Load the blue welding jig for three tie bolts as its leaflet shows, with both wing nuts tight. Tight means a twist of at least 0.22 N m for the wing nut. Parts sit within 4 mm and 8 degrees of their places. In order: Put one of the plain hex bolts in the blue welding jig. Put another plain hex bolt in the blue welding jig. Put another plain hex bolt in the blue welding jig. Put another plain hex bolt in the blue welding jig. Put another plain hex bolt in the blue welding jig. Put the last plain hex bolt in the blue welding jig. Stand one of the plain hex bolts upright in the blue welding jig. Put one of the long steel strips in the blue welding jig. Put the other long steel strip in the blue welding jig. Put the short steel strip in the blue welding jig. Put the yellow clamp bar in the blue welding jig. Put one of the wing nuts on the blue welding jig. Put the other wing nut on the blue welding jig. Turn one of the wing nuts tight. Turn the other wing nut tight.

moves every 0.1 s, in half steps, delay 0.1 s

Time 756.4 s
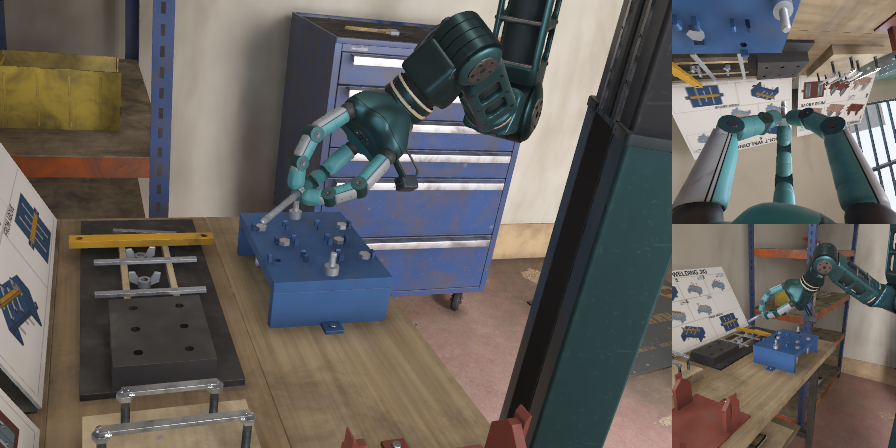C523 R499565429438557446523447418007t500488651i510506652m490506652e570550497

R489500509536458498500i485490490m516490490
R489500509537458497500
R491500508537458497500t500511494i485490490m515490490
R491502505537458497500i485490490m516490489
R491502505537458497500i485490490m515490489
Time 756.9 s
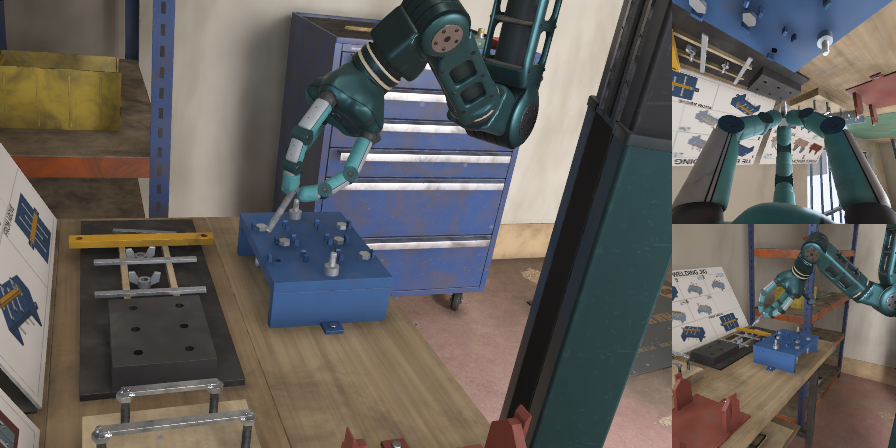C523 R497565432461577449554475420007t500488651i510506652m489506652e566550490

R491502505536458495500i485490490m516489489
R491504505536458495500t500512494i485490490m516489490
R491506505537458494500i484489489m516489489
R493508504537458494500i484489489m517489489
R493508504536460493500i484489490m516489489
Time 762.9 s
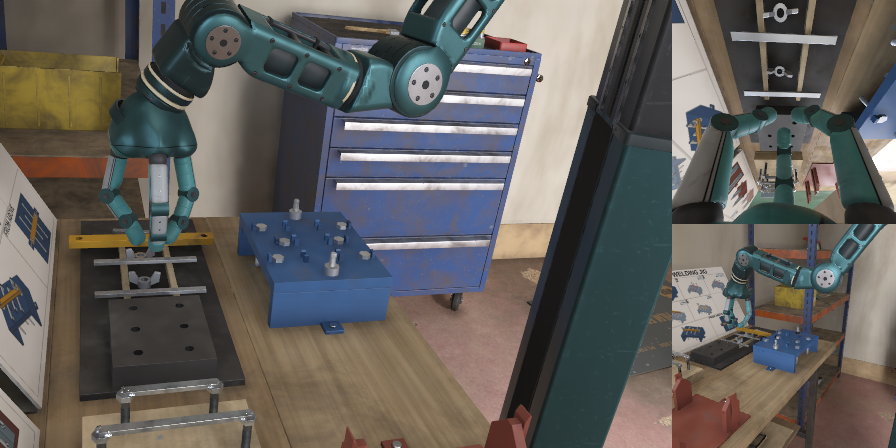C523 R457584427508598482598489485021t500481652i516509652m484509652e526537467

R500500500
R500500500
R500510500
R500524500501502502500
R501542502
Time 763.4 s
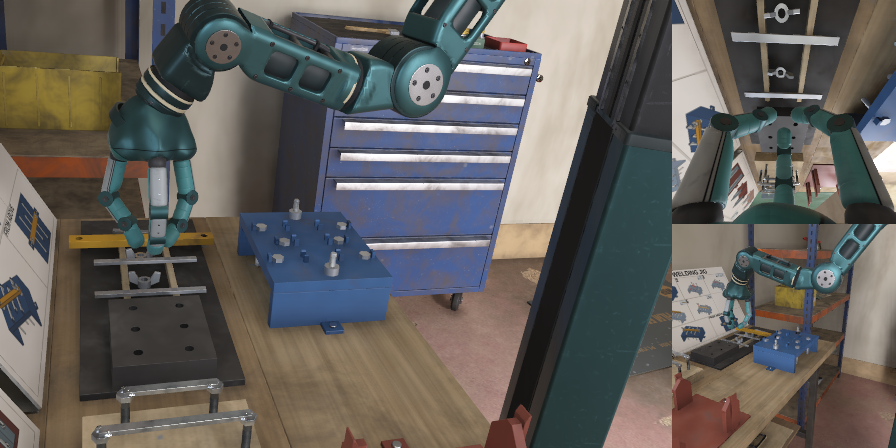C523 R457586427507598482598490485021t500481652i516509652m484509652e527537467

R501554502500504500500
R500554503
R498544501498504501500
R500530500
R501520502
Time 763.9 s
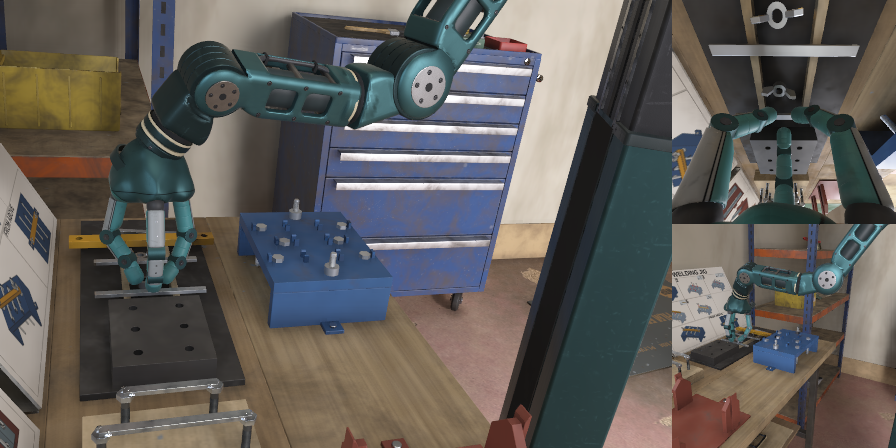C523 R457598427506598482598490481021t500481652i516509652m484509652e528538468

R500516500
R500514500
hold
Rt500498501
hold
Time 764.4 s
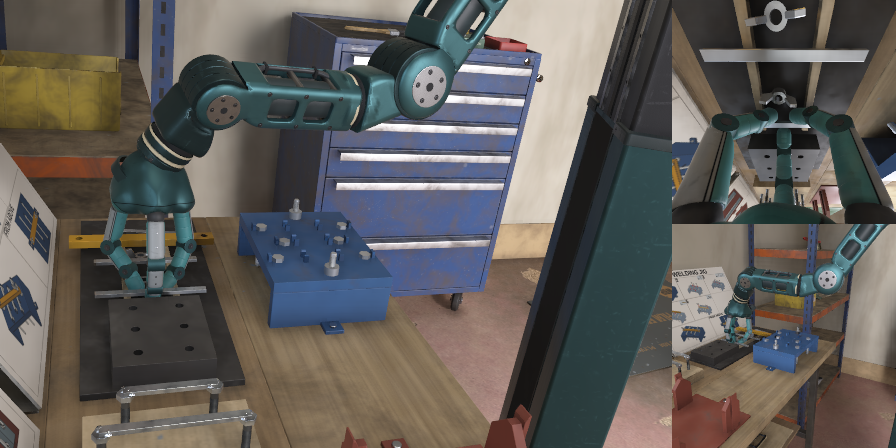C523 R457601427506598482598491481018t500482651i514508651m484509652e528538468

Rt500503501i499499501m503498500
Rt500501500i499499500m504498498
Rt500503499i496498499m506496498
Rt500503498i496498498m506496497
R500496500t500502499i498499499m505497498
R500484500
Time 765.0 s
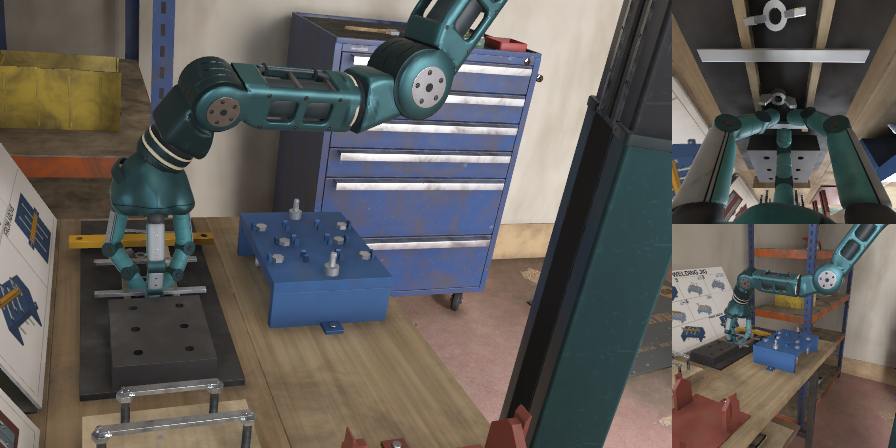C523 R457601427506598482598491481012t500485651i512507651m487508652e528538468

R500464500t500501500i499499500m504498499
R500444500
R506432500
R514428504m504498498
R535438509i498499499
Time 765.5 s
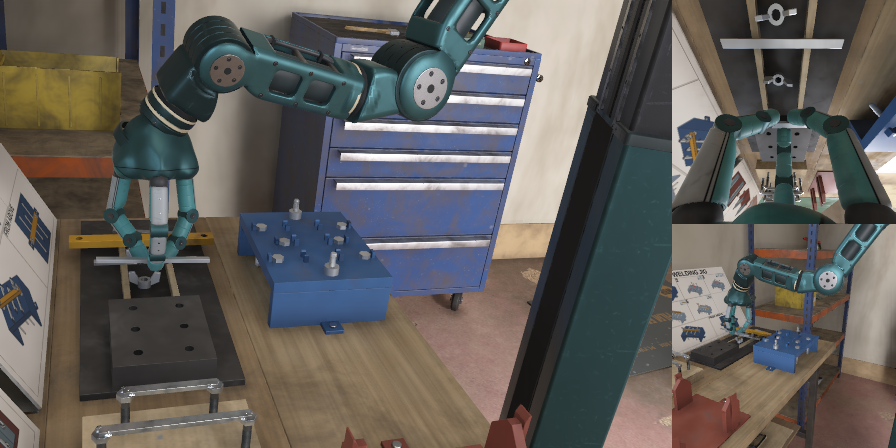C523 R458588428506598482598491481012t500485651i512507651m487508653e528539468

R560454517t500502499i497498498m505497497
R581474525
R593492528
R597502529
R597504529
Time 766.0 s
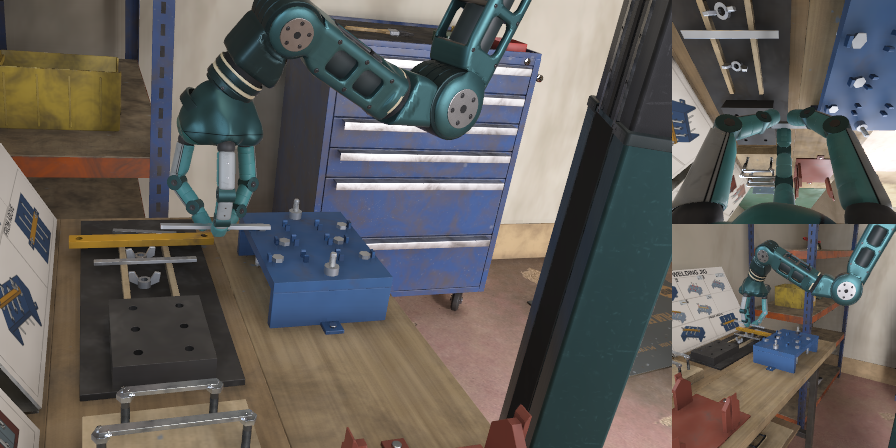C523 R477580433505598482598491481012t500486651i511507651m487508652e540545474

R596504528
R596504528
R588506524
R571508520
R546512513
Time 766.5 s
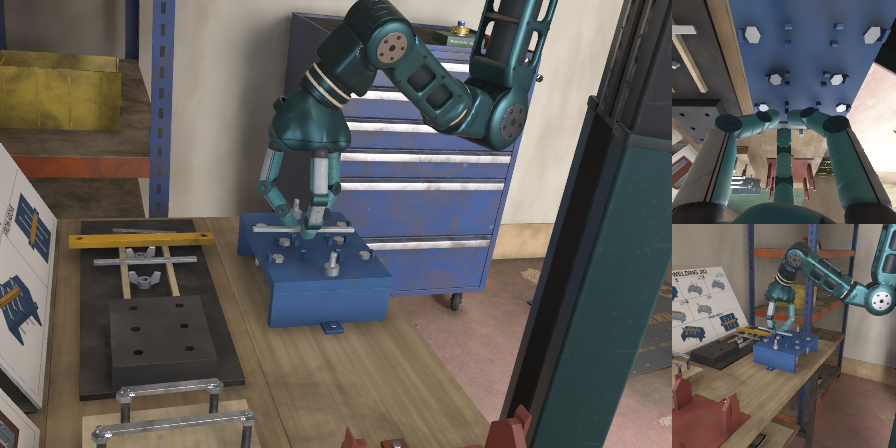C523 R502581440505598482598491481012t500486651i511507651m487508652e560550485

R522518507t500501500i499499500
R507516502m504498499
hold
Rm504498498
hold
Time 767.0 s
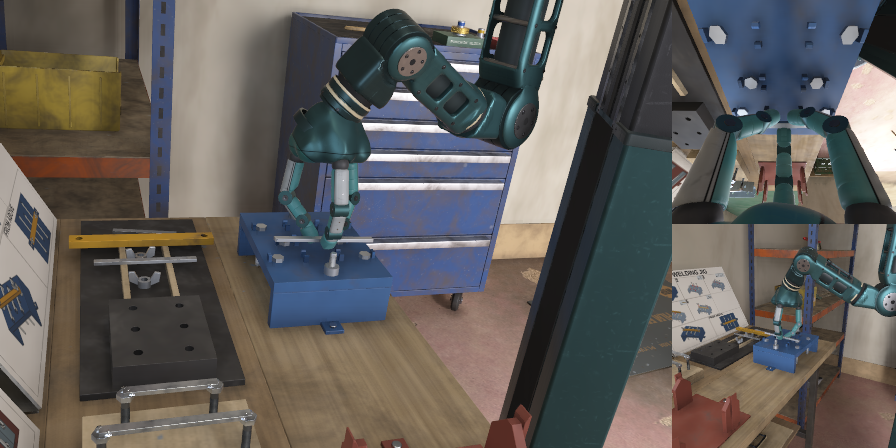C523 R506584441506598482598491481012t500485652i512507651m487508653e566550490

hold
R500508500
R500518500
R500520500
R500514500
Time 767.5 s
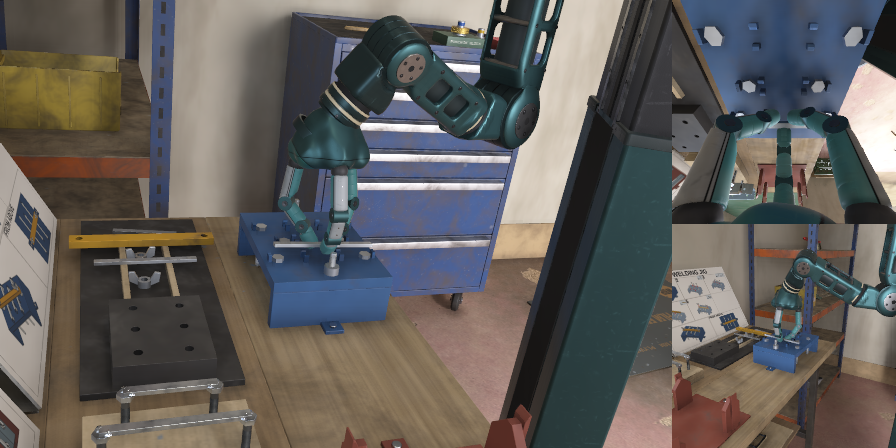C523 R507586441506598482598491481012t500485652i512507651m487508652e566550490

R502508499
R502504499
R500504500
R500504503
R501502502m505497498
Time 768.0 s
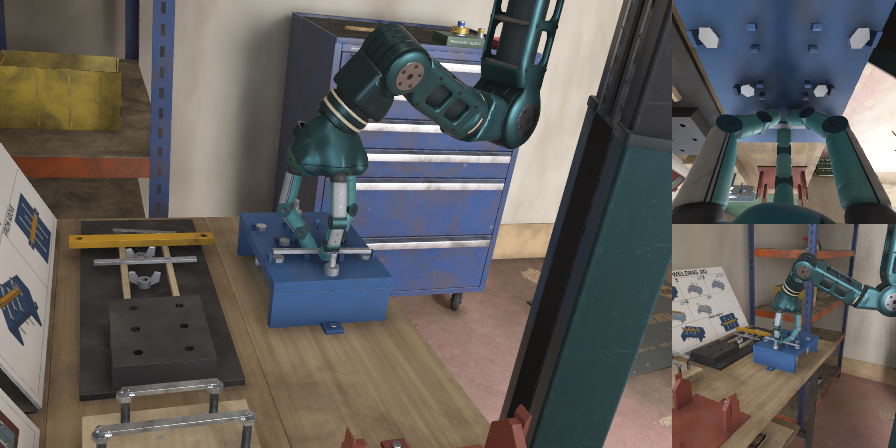C523 R506588441506598482598491481011t500486651i511506651m486508652e567550491

R502502499i498499499
R502502499502500499500t500499500i500500499m503498498
Rt500497501i502501501m500500499
R502492499t500496501i504503501m498501500
R500480500501500502500i505503502
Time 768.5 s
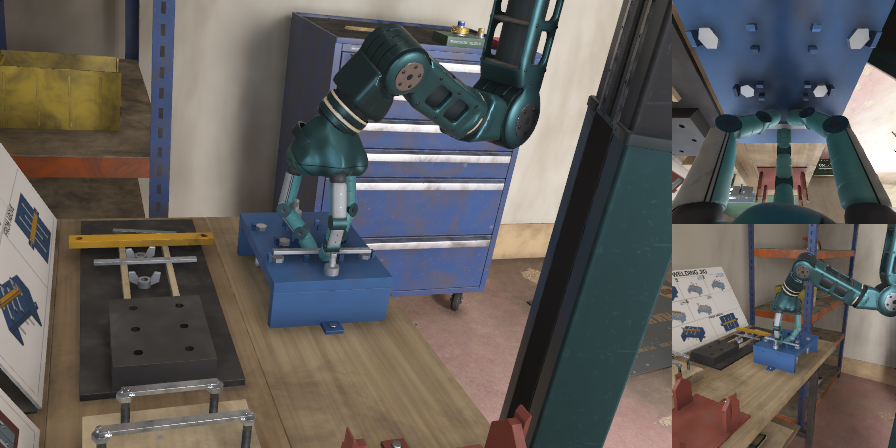C523 R506588441506598482598491481013t500485651i511506651m486508652e566550491

R489462499504500502500t500497501i505503502
R473452500507502502500i504502501m499501500
R445464501507502502500i501501500
R418486500507500502500
R403500502510500502500
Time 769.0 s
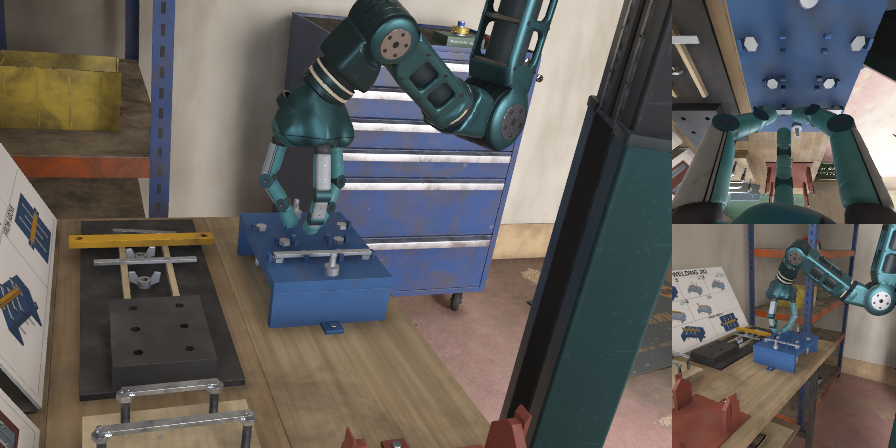C523 R498579442504599487598493480021t500481653i517510652m484509652e560550485

R402504503508500503500
R403506502508502503500
R403506502508502503500
R403504502508500506500
R406504502508500506500
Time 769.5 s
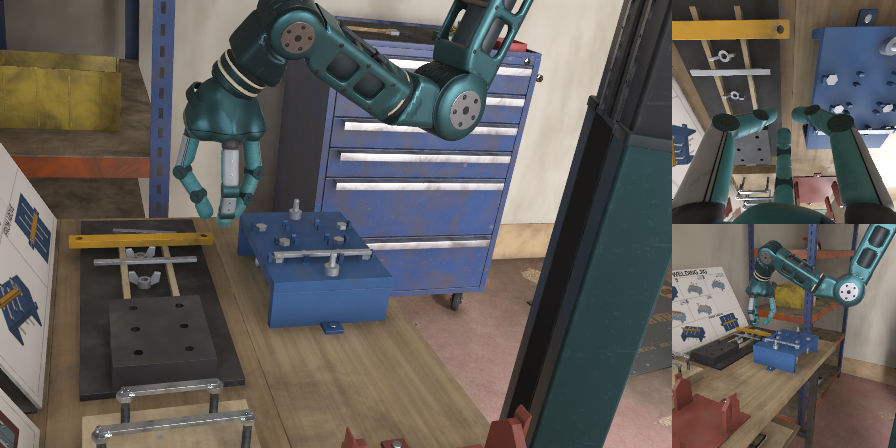C523 R471581443503600495598496479021t500481653i517510652m484509652e542545475

R413508501507500505500
R425510502505500503500
R452512502
R476514500
R492510499
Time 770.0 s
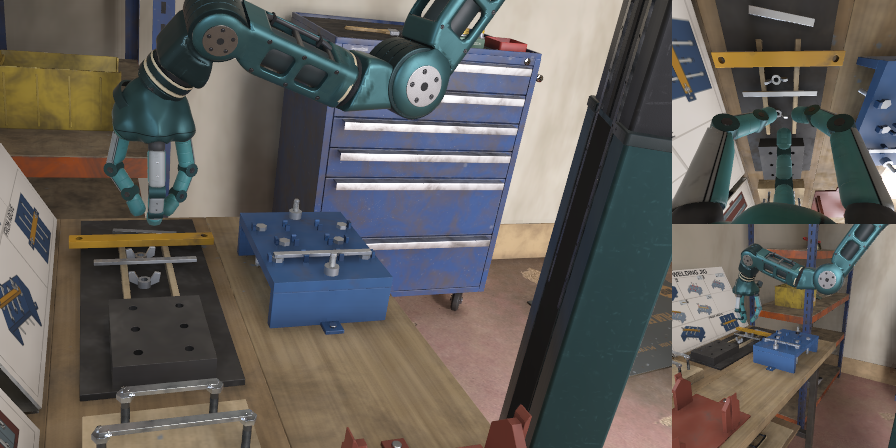C523 R453583443501600500598499479021t500481653i517510652m484509652e527538470

hold
R501500502501500502500
hold
R502500499
hold
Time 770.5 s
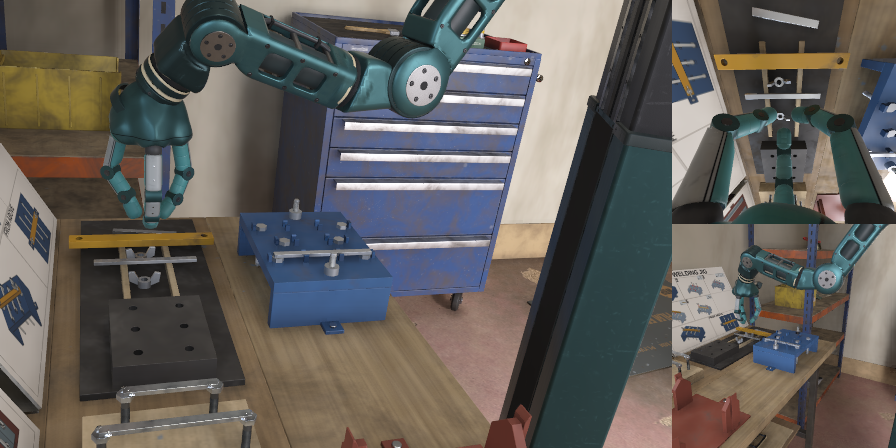C523 R452584444500600500598500479021t500481653i517510652m484509652e527538470

hold
R498512501
R497526505
R497542508
R496552511
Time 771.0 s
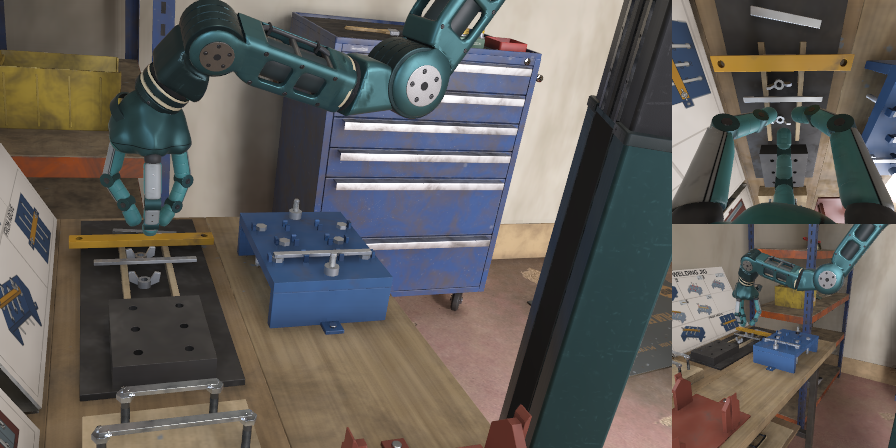C523 R452588444500600500598500479021t500481653i517510652m484509652e527538470

R496550511498498501500
R497542508
R498530504
R498520501
R500516500
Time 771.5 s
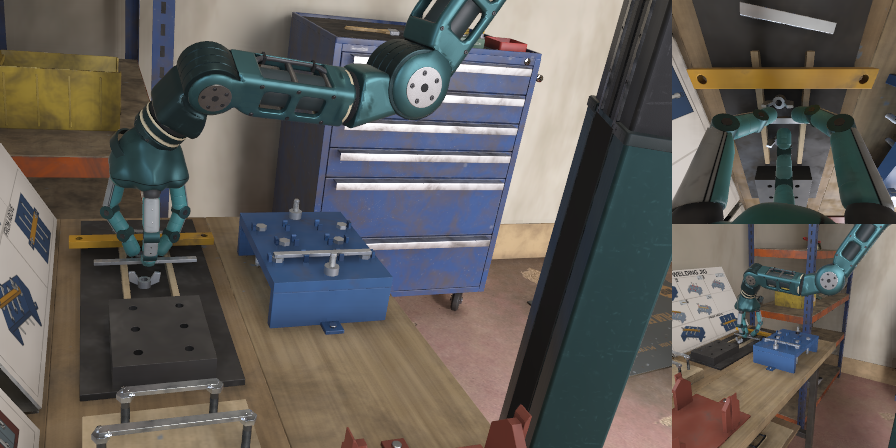C523 R451599446500600500598500480021t500481653i517510652m484509652e528539472

R500514500
hold
hold
R500502500t500502500i500500501m502499500
Ri499500500m502499499
Rt500504498i496498498m505497497
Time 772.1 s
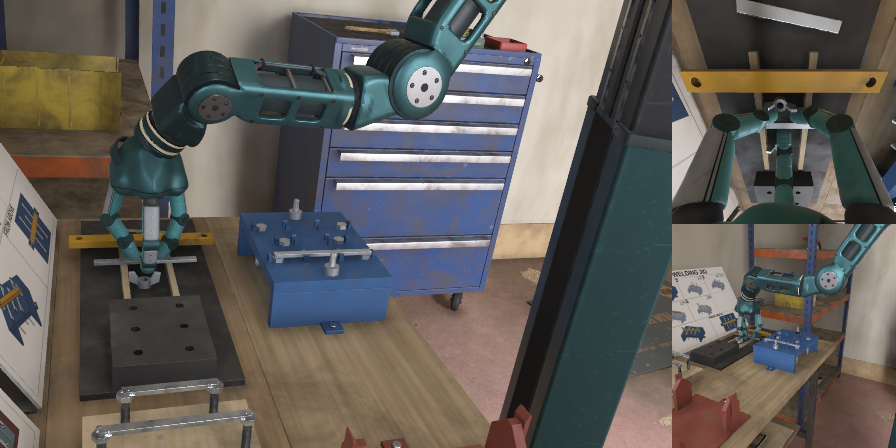C523 R451601446500600500598500480019t500482652i515509652m484509652e527539472

Rt500504498m505497498
Ri497498499
Rt500501500i499499500m502499500
R500498500
R500488500
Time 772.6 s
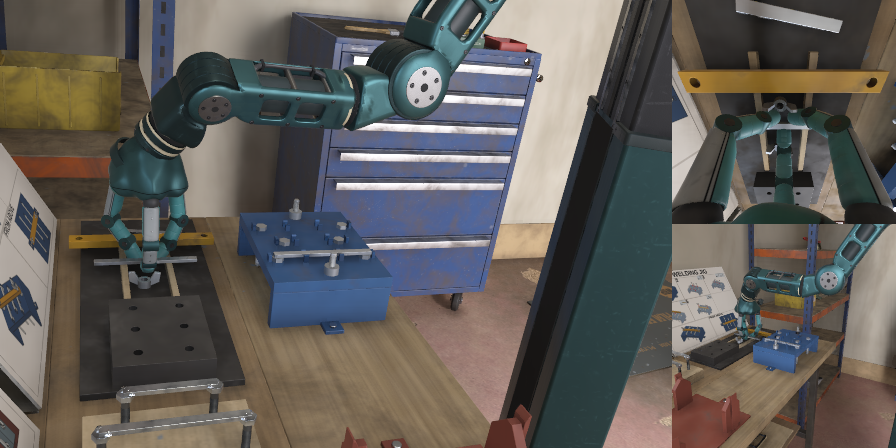C523 R451601446500600500598500480013t500486651i512507651m486508652e528539472

R500476500m503498499
R500454500
R503438500
R511430504i498499500
R524432509t500502499i498499499
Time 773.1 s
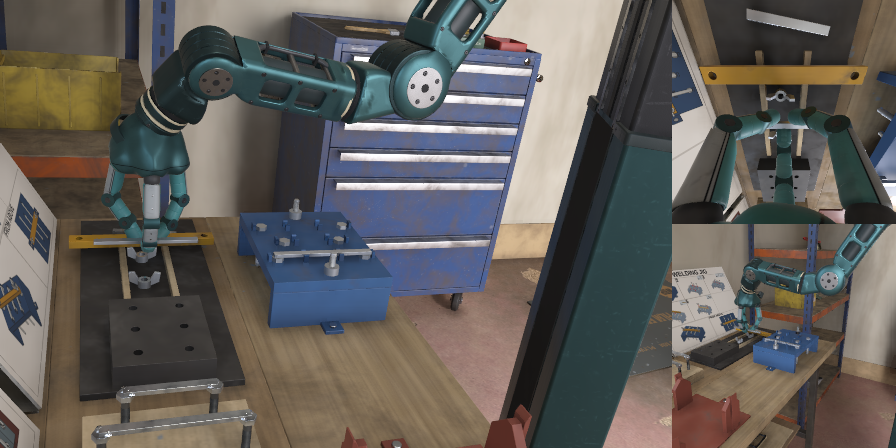C523 R451592446499600500598500480013t500485651i513507651m486508652e528539472

R546448516502500499500
R568464523i498499499m504498498
R587484530i498499499
R593496533t500502500i497499499m505497498
R596504533
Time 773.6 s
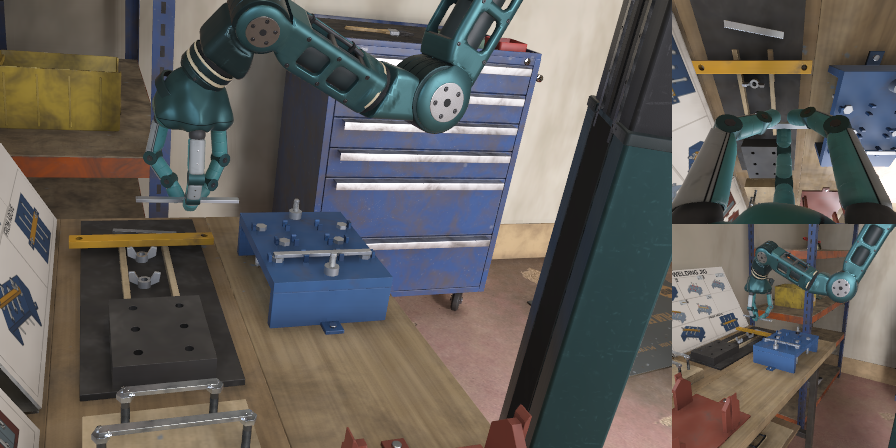C523 R465580451499600500598501480012t500486651i512507651m486508652e538545476

R596504533
R593504533t500502499
R589504532
R576506526
R558510521
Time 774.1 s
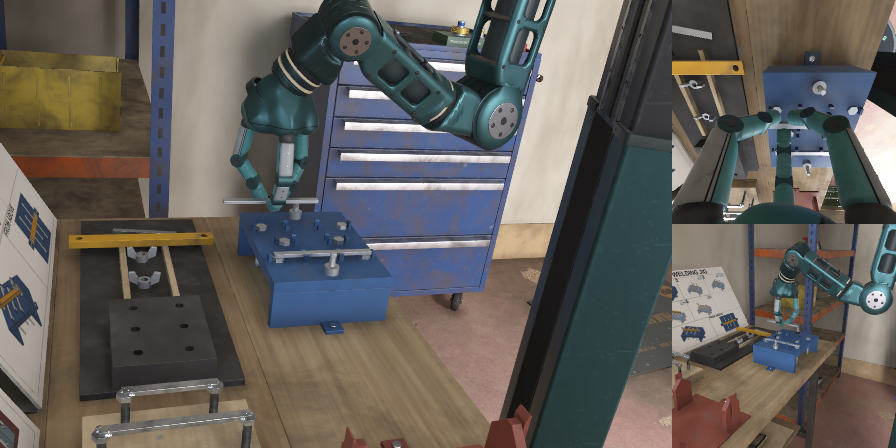C523 R491580459499600500598501480011t500487651i511507651m486508652e560550487

R535516512t500501500i499499500m504498498
R515518505t500500499m503498498
R504512502
hold
Rt500501500
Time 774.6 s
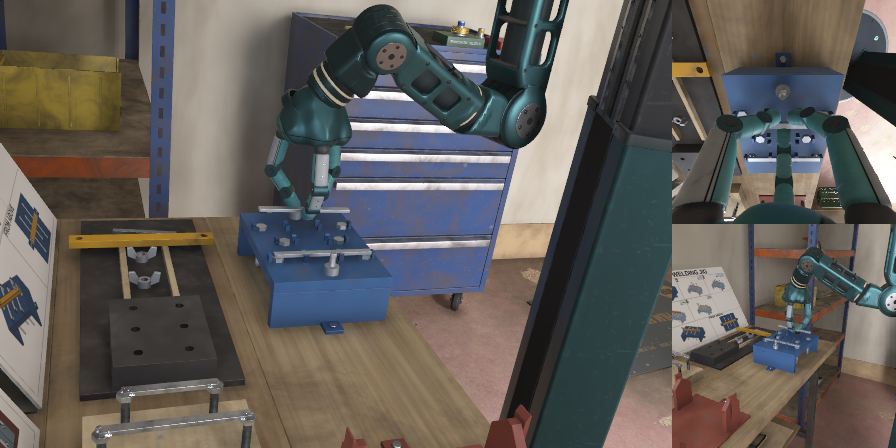C523 R499584463500600500598500480012t500486651i512507651m486508652e569550492

R500500500
R500502500
R499508498
R500516500
R500518500
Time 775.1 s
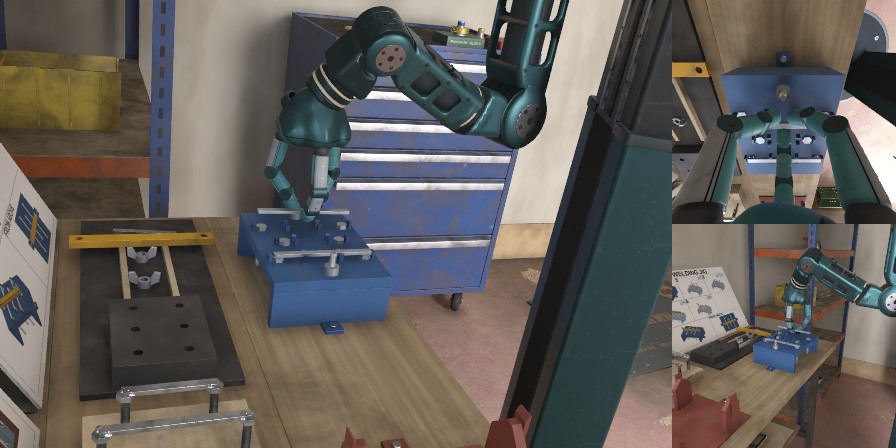C523 R499585462500600500598500480012t500486651i511507651m486508652e569550492

R500516500
R502510499
R502504499
R500502500
R500502503
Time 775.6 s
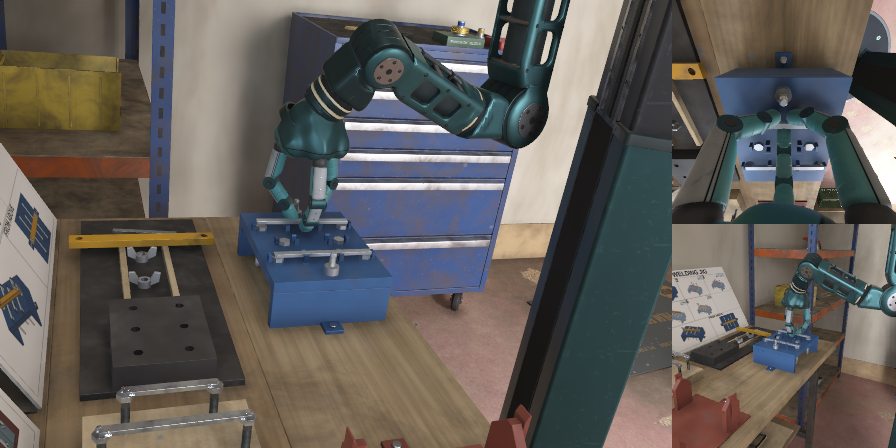C523 R499588462500600500598500480011t500486651i511506651m486508652e570550493

hold
R500502500
Rt500499500i501501500m502499499
R502498499t500497501i503502501m499500500
R502488499t500496501i504503501m498501500
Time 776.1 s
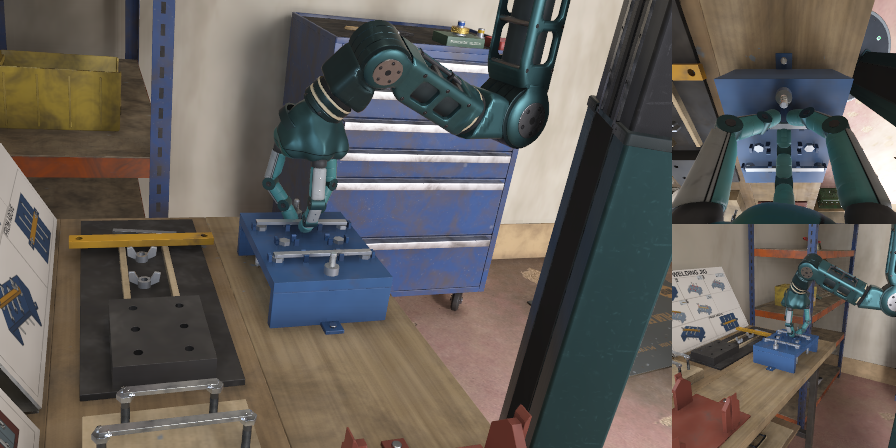C523 R499588463500600500598500480011t500486651i511506651m486508652e570550493

R502474499t500496501i505503502m499501501
R502452496
R502438493t500497500i504502500m497502500
R502448490t500497500i503502500
R502466490
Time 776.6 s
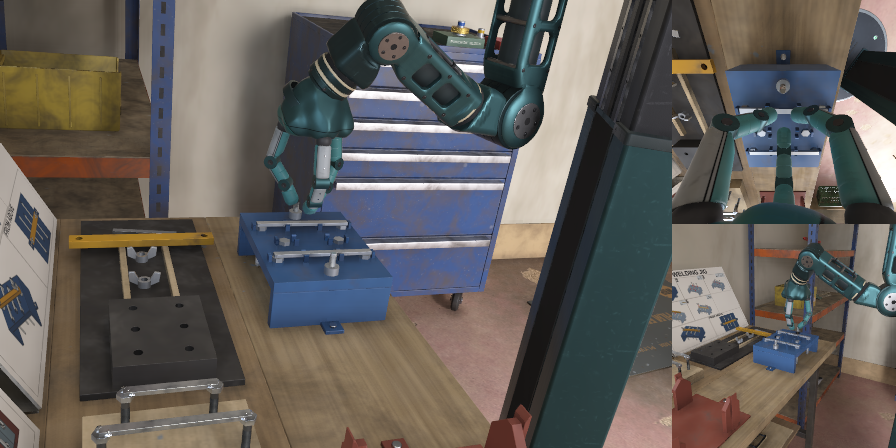C523 R500579462500600500598500480021t500481652i516509653m484509653e567550491

R502482493
hold
hold
hold
R486502502
